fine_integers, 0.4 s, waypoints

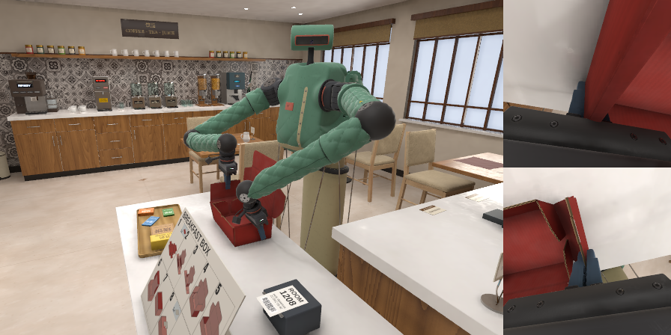R 580 -24 986, -2 -5 -100, -25 -97 5, 2. L 625 269 871, -30 6 -95, -25 -97 1, 9. Base. Camera 1375 1091 1499, -62 -73 -29, -76 65 0
57970,-2412,98587,30659,-3927,-205,207,62512,26855,87145,-30541,3917,4779,920,0,0,0

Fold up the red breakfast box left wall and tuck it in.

57262,-5368,97309,33262,-4180,390,11,62251,26829,86626,-30290,3925,5284,726,-3,5,-1
